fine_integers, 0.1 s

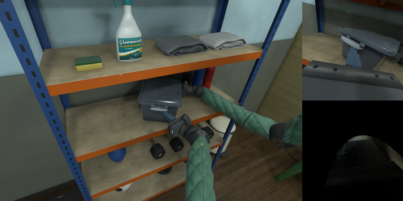R 765 -702 85, 96 29 5, 5 1 -100, 0. L 698 -396 115, 86 -50 0, -50 -86 0, 0. Camera 561 212 638, 27 -77 -58, -93 -35 3
76508,-70243,8542,-12902,9589,-10110,0,69795,-39565,11454,19274,-5239,19233,0

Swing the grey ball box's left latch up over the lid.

76522,-70221,8531,-12904,9587,-10108,10,69673,-39261,12619,19261,-5237,19245,132
